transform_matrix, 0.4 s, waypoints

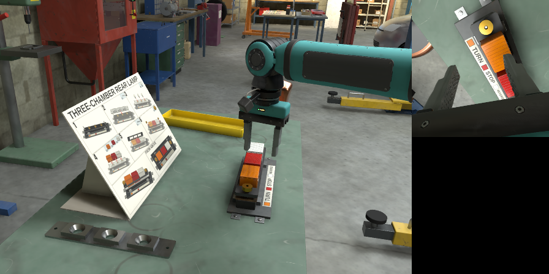R 309 -403 170, 0 0 -100, 80 -60 0, 60. Camera 604 386 546, -18 -90 -39, -98 18 3
matrix: 0.602 0.798 -0.004 0.309 0.798 -0.602 -0.004 -0.403 -0.006 0.000 -1.000 0.170; gripper: 0.060

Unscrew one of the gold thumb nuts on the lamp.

matrix: 0.714 0.701 -0.003 0.337 0.701 -0.714 0.004 -0.391 0.001 -0.005 -1.000 0.159
